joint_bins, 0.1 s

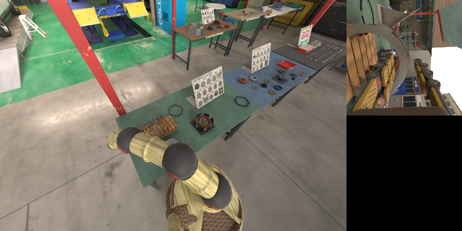R joints -48 47 46 53 -63 107 61, 546 225 156, 29 -96 1, -1 0 100, 38. Torso joints 307. Base. Camera 49 179 928, 57 -16 -81, -27 -96 1

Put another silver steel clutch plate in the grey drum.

128 127 128 129 128 128 128 74 128 128 128 128
